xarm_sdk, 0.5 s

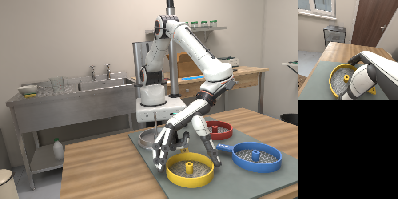R 778 49 38, 42 -2 -91, -3 -100 0, 136, tips 21 -16 175, 34 148 177, 9 149 178, -14 57 94, -31 55 85. Base. Camera 1316 -67 379, -97 3 -25, 6 99 -8
arm.set_servo_cartesian([778.4, 48.9, 37.6, 179.7, -24.8, -1.5])
arm.set_gripper_position(850)
arm.move_thumb(21.4, -15.8, 175.2)
arm.move_index(34.0, 148.3, 177.0)
arm.move_middle(8.8, 149.1, 178.0)
arm.move_ring(-14.2, 57.2, 94.0)
arm.move_little(-30.6, 55.1, 85.0)
base.move(0.0, 0.0, 0.0)

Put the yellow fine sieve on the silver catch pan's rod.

arm.set_servo_cartesian([777.5, 48.3, 35.7, 179.7, -24.8, -1.4])
arm.move_thumb(21.2, -15.5, 175.3)
arm.move_ring(-14.3, 57.4, 94.1)
arm.move_little(-29.8, 55.3, 85.5)
base.move(-0.1, 0.1, 0.0)
